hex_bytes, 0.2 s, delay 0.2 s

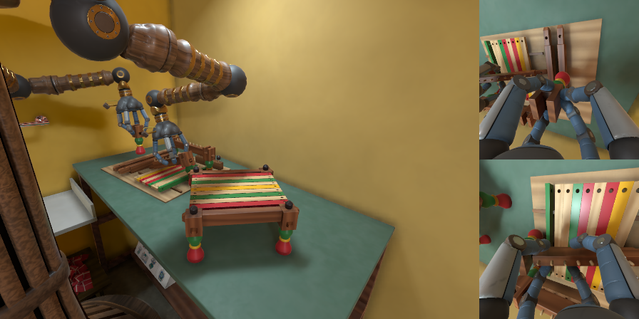R -290 407 1016, 29 94 -19, -17 25 95, 57, tips 0 -37 179, 42 0 179, 0 39 179, -36 0 179. L -533 328 1188, 21 96 -17, -97 19 -12, 27, tips 0 15 171, 32 6 176, -10 -32 175, -10 4 169. Base. Camera 517, 1 37 93, 100 -3 0

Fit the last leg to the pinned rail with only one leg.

800800800800800800C9A8008298007E28008008007DA80181F800800800800800800800800EFB7F380D8028008008007FF7F480C7FF801800800800800
